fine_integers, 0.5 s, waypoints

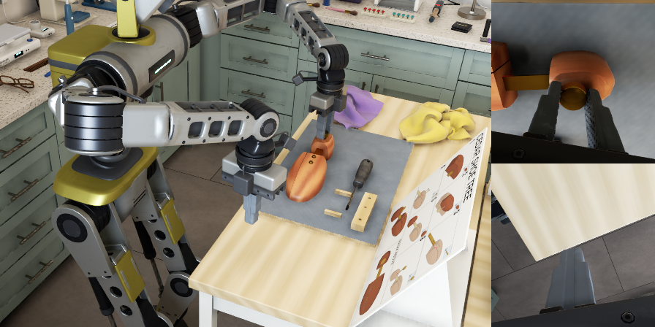R 400 -208 160, 0 0 -100, 97 -23 0, 0. L 420 301 80, 0 0 -100, 26 96 0, 25. Base. Camera 684 -1082 876, -27 79 -55, 94 35 4
39987,-20823,16001,-24624,-19488,-70,0,41952,30146,8012,4184,31111,51,2482,0,0,0

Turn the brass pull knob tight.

39986,-20823,16006,-24628,-19485,-71,0,41952,30146,8027,5894,30833,51,3482,-3,-5,-1
